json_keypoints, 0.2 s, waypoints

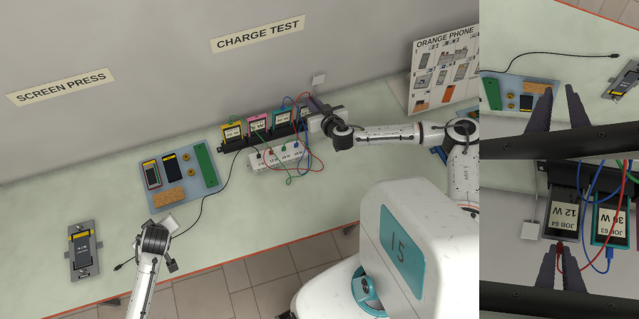R 678 -253 190, 87 -16 -46, 18 98 0, 12. L 489 403 190, 42 11 -90, -25 97 0, 25. Base. Camera 105 226 1215, 42 -13 -90, -44 -90 -7
{"right": {"points": [573.1, -234.1, 245.1, 675.2, -268.6, 190.0, 680.9, -237.4, 190.0]}, "left": {"points": [438.5, 389.8, 298.3, 483.4, 424.3, 190.2, 494.5, 381.0, 190.2]}, "base": [0.0, 0.0, 0.000]}

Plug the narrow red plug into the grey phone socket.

{"right": {"points": [573.2, -234.2, 233.3, 676.4, -262.9, 178.3, 680.0, -243.2, 178.3]}, "left": {"points": [438.4, 389.7, 298.2, 484.5, 423.9, 190.4, 495.5, 380.6, 190.6]}, "base": [0.4, 0.0, 0.000]}
